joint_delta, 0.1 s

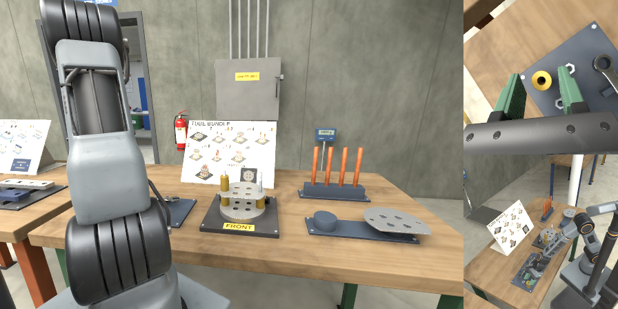R joints -60 18 126 91 15 69, 247 429 78, 6 63 -78, 100 -10 0, 44. Torso joints 484. Base. Camera -77 -261 392, 83 49 -28, 50 -86 -1

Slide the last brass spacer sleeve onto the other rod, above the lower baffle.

R497538494619502380500 B500500500
